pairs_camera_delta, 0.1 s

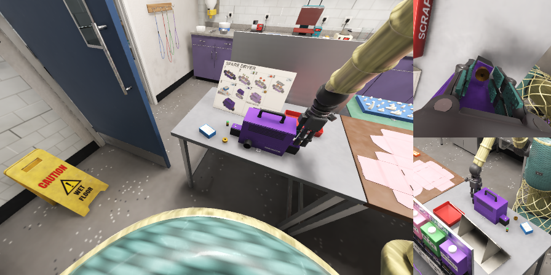R 435 6 645, 0 69 72, -26 69 -67, 40. Base. Camera 1362, 0 -69 -73

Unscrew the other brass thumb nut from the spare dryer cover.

position x=+0 y=+6 z=+5 rotation rx=+0.1 ry=+0.0 rz=+0.0 | base forward=+0 left=+0 turn_left=+0.0
